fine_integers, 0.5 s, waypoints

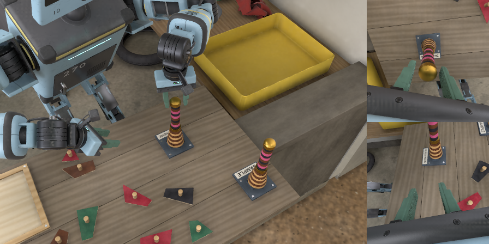R 487 -148 187, 0 70 -71, 100 0 0, 41. L 537 66 230, 1 2 -100, -52 -85 -2, 46. Base. Camera 1081 -413 1033, -46 43 -78, 67 74 1
48710,-14808,18715,-17581,-17652,-7244,4131,53702,6624,22975,-30070,8476,-30,4595,0,0,0

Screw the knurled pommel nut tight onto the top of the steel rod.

48740,-14730,18708,-17551,-17678,-7321,4131,53619,6680,23409,-31210,567,-12,4595,16,58,1
